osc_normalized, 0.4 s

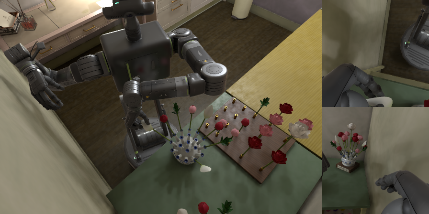R 94 -377 419, 26 44 -86, 96 -10 25, 96, tips 15 -12 123, 21 106 124, 4 106 125, -13 107 122, -28 104 102. L 279 -80 279, 31 49 -81, 27 77 57, 5, tips 15 -35 124, 24 -53 125, 6 -58 125, -10 -43 56, -22 -42 51. Base. Camera 734 -155 1092, -53 18 -83, 37 93 -3

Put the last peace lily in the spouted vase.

[0.000, 0.003, 0.001, 0.000, 0.000, 0.000, -1.00, 0.000, 0.000, 0.000, 0.000, 0.000, 0.000, 0.000, 0.000, 0.000, 0.000, 0.000, 0.000, 0.000, 0.000, 0.000, 0.016, 0.048, -0.038, -0.059, 0.012, -0.020, 1.00, 0.000, 0.000, 0.000, 0.000, 0.000, 0.000, 0.000, 0.000, 0.000, 0.000, 0.000, 0.000, 0.000, 0.000, 0.000, 0.000, 0.000, 0.000]
